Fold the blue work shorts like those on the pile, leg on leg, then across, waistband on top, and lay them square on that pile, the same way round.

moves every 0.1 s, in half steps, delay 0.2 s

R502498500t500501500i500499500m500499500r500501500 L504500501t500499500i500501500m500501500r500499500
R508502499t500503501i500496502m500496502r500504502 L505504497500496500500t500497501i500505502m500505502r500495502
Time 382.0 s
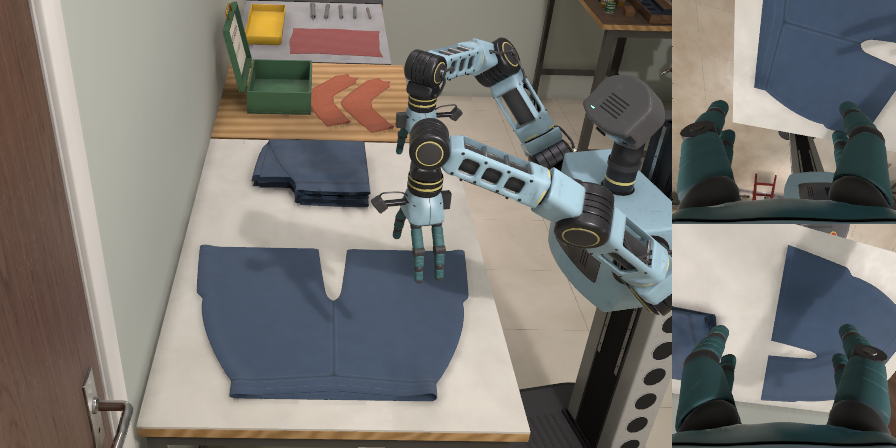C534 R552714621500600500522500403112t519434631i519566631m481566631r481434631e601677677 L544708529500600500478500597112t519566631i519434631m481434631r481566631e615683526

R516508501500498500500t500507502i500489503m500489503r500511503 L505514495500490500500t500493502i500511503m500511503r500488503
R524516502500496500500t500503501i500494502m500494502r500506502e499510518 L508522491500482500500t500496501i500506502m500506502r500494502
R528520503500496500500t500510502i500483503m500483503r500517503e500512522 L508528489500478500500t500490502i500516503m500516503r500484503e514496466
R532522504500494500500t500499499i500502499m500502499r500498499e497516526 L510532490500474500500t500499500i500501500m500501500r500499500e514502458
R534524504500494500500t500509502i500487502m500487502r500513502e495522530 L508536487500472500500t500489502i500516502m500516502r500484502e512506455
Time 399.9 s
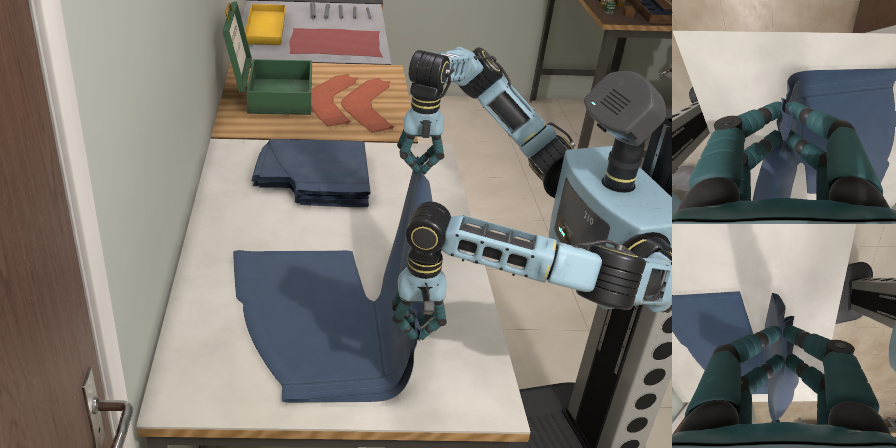C534 R553711616500600500600500501000t518490629i519506628m481508629r481493629e590682678 L546739515500600500400500499000t519509629i519493629m481492629r481507628e620692497

Re494468513 Le497468491
Re494470511 L504498501e497470491
Re494474509 Le497474493
R502496500e495478507 Le497478495
Re495484505 L502496500
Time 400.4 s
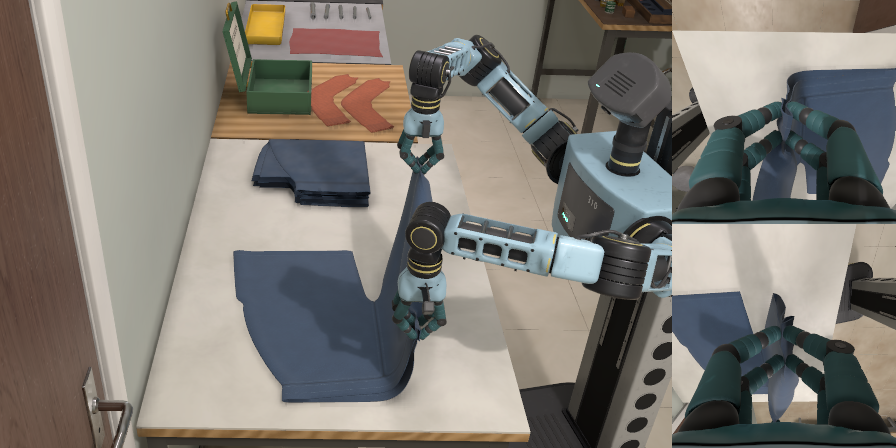C534 R553711616500600500600500501000t518490629i519506628m481508629r481493629e589675681 L546739515500600500400500499000t519509629i519493629m481492629r481507628e620685495

hold
hold
L502498500
hold
hold
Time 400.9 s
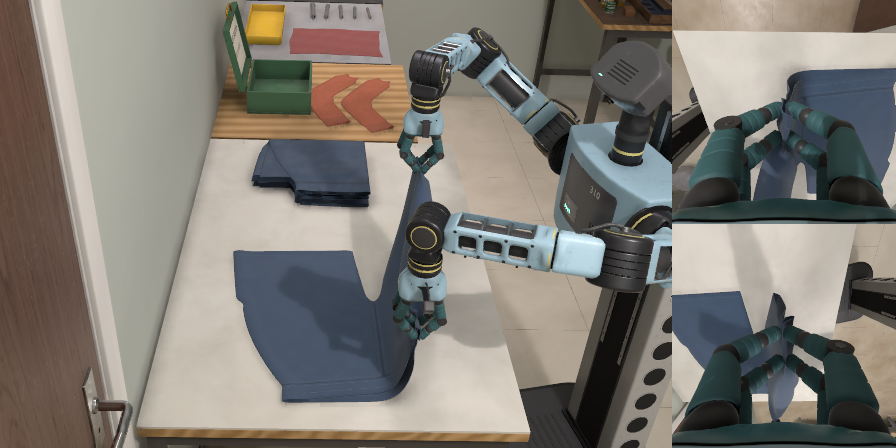C534 R553711616500600500600500501000t518490629i519506628m481508629r481493629e589673681 L546739515500600500400500499000t519509629i519493629m481492629r481507628e620683494

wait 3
R504498503
L504498501 B501500500
R508498503 L508498501 B502500500
R510498502 L510498502 B503500500
R512500502 L512498502 B504500500
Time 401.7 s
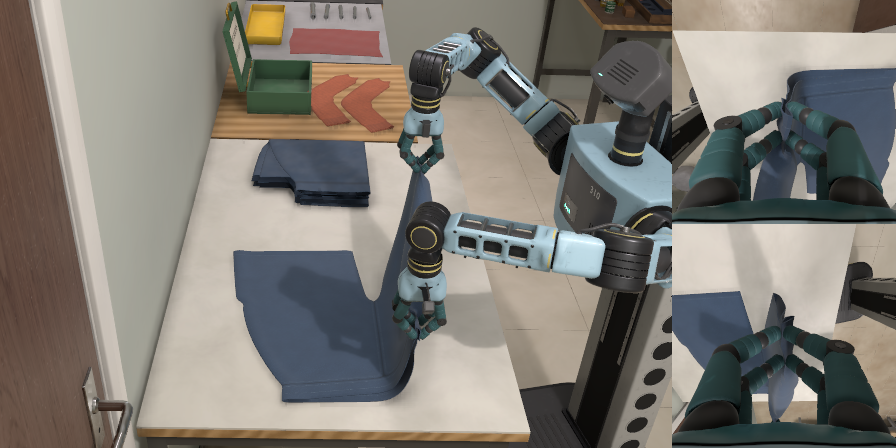C534 R553711616500600500600500501000t518490629i519506628m481508629r481493629e589673681 L546739515500600500400500499000t519509629i519493629m481492629r481507628e620683494

R514498502 L514498502 B505500500
R515498505 L516498503 B506500500
R519498506 L519498506 B507500500
R523498506 L521498506 B508500500
R526498505 L525498507 B510500500
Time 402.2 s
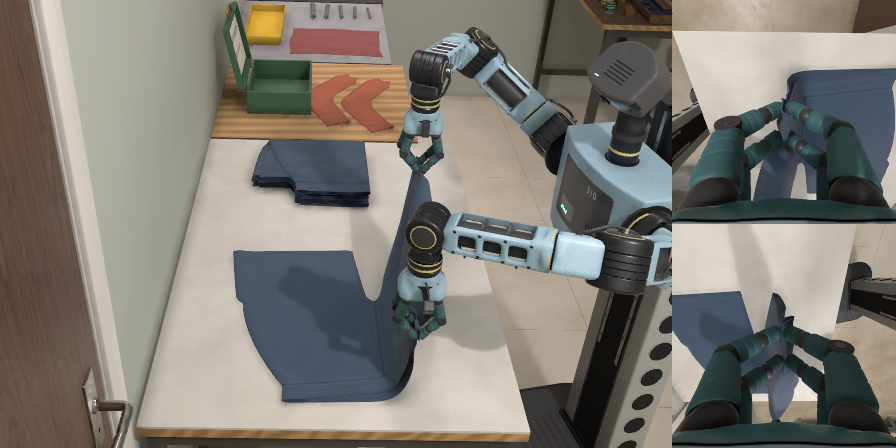C534 R553711616500600500600500501000t518490629i519506628m481508629r481493629e587673682 L546739514500600500400500499000t519509629i519493629m481492629r481507628e619682492

R525498507 L528498505 B511500500
R527500507 L528500505 B511500500
R531500508 L530500505 B511500500
R535498508 L533498508 B512500500
R535498508 L537498509 B514500500
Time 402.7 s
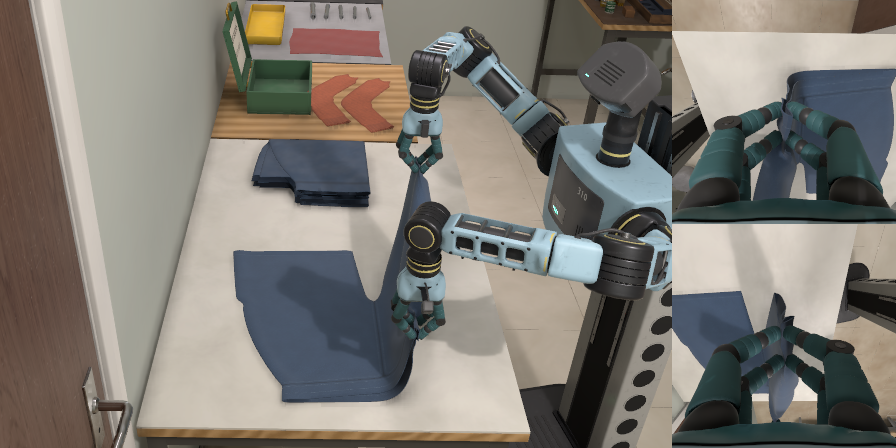C534 R553711616500600500600500501000t518490629i519506628m481508629r481493629e583674684 L545739514500600500400500499000t519509629i519493629m481492629r481507628e618682487

R535498508 L537498509 B515500500
R535498508 L537500509 B515500500
R539498509 L539498509 B515500500
R543498510 L541498509 B515500500
R543498510e516498515 L543498510 B516500499
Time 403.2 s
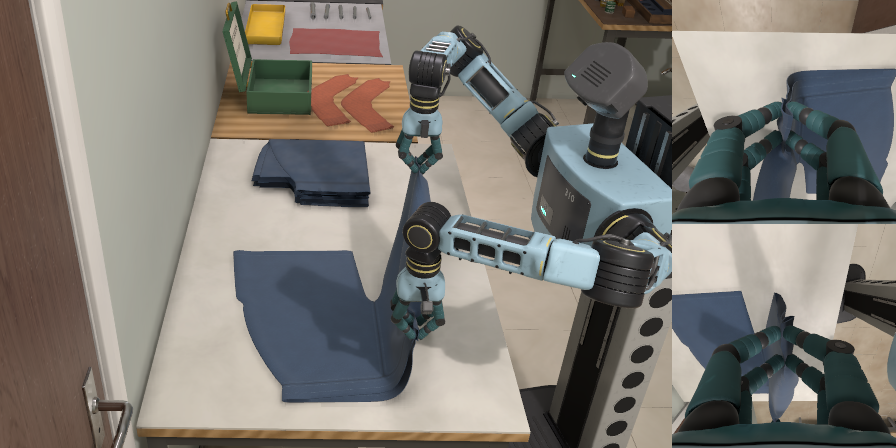C534 R552711616500600500600500501000t518490629i519506628m481508629r481493629e578674686 L545739514500600500400500499000t519509629i519493629m481492629r481507628e615682482

R543498510e516498515 L543498510 B517500499
R543500510e516498515 L543498510 B517500500
R543500510 L543500510 B517500500
R545498512 L545498510 B517500500
R547498512 L545498510 B517500500
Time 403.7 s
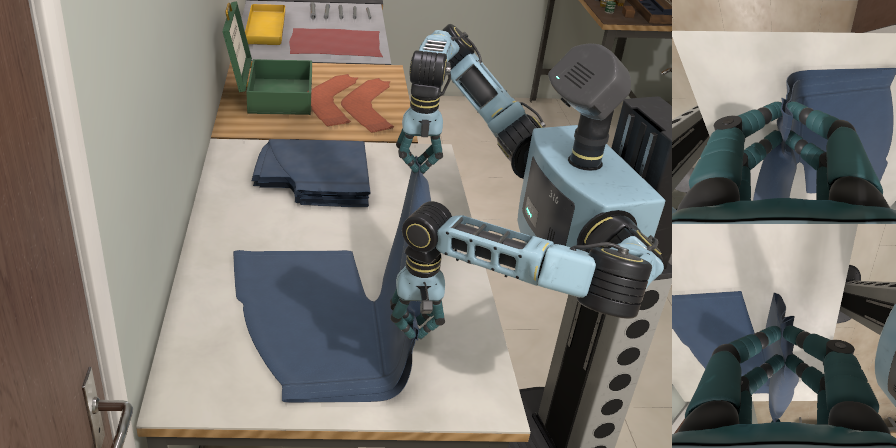C534 R552711616500600500600500501000t518490629i519506628m481508629r481493629e572674687 L545739515500600500400500499000t519509629i519494629m481492629r481507628e612682477

R545498510 L545498510 B518500500
R545498510 L545498510 B518500500
R543498510 L543500510 B517500500
R543500510 L545500510e524502490 B517500500
R545498512 L545498510e524500492 B517500500
